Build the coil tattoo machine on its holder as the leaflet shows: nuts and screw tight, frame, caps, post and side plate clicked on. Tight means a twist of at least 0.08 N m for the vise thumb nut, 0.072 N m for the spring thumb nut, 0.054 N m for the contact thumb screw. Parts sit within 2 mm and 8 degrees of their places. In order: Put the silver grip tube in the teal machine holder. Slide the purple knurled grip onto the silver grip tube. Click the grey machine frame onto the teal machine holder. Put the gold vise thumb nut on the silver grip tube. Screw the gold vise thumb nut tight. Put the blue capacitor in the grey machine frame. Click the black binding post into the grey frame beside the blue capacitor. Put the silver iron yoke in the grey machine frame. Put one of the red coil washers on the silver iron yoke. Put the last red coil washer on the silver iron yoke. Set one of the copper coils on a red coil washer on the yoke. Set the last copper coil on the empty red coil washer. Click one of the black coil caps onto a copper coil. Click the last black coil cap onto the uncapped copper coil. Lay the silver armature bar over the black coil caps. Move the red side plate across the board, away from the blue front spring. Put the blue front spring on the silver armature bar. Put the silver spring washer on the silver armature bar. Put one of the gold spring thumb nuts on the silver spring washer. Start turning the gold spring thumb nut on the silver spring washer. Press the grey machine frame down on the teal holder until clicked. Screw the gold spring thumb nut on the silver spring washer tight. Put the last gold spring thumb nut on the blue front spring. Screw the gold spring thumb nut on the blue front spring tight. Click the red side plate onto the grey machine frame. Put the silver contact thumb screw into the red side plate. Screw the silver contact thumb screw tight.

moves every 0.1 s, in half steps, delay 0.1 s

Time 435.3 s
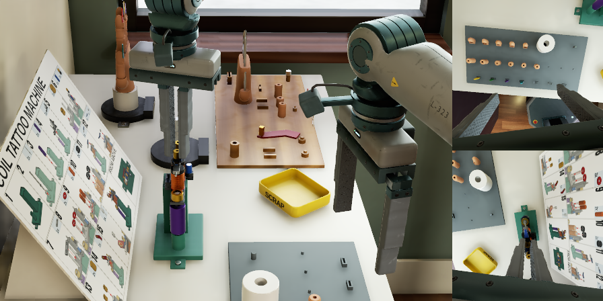C530 R483652508500600501407500536012e524584582 L547651451500600500475500597128e598597384

R502498501500460500505
R502498501500406500500
R502498501498386499500e499492497
R503498504498382499500
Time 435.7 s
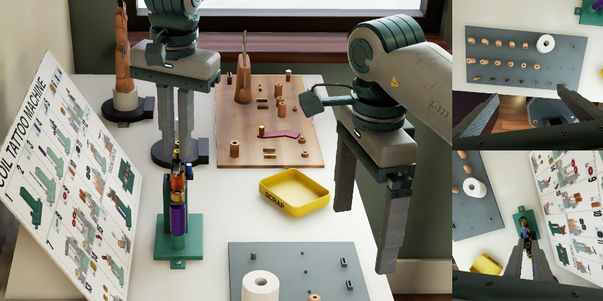C530 R483652508500600501405500532017e524584582 L547651451500600500475500597128e598596384

R503498504499382502500
R503498504500382500500
R502498501500394500500
R502498501500458500500
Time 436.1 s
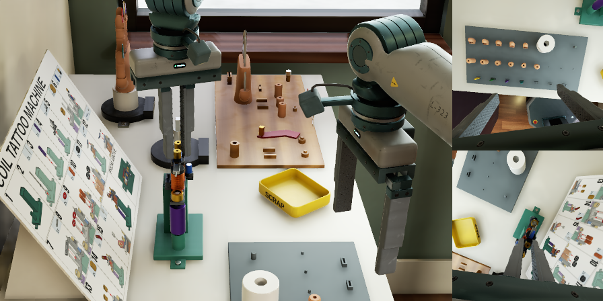C530 R483652508500600500408500461017e524583583 L547651451500600500475500597128e598597384

R502498501500530500493e501498494
R503498504500582500500
R501498503499600502500
R501498503499604502500
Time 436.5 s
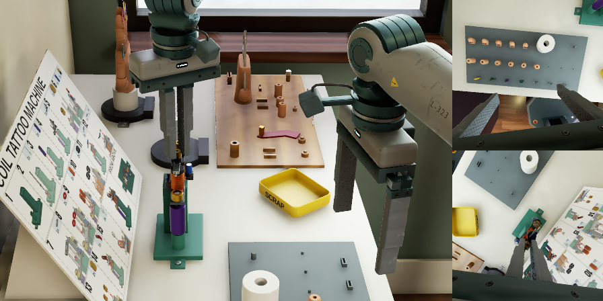C530 R483652508500600500408500460012e524582583 L547650451500600500475500597128e598597384

R501498503500604500497
R501498503500604500500e501506489
R502498501500598500500
R502498501500568500500
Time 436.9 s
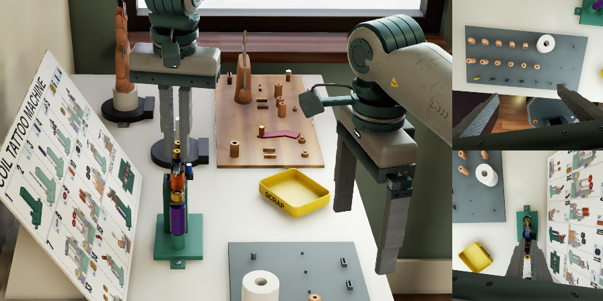C530 R483652508500600500403500523012e524584583 L547651451500600500475500597128e598597384

R502498501500534500500
hold
hold
hold
